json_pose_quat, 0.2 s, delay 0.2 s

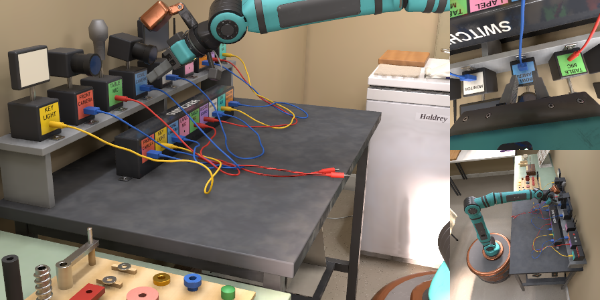R 816 140 186, 80 0 -60, 0 100 0, 30. Camera 211 1380 463, 31 -89 -32, -94 -33 1
{"arm": {"position": [0.816, 0.140, 0.186], "rotation": [0.445, -0.001, 0.896, 0.000], "gripper": 0.030}}

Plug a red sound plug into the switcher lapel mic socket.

{"arm": {"position": [0.748, 0.150, 0.208], "rotation": [0.414, -0.174, 0.890, 0.081], "gripper": 0.024}}
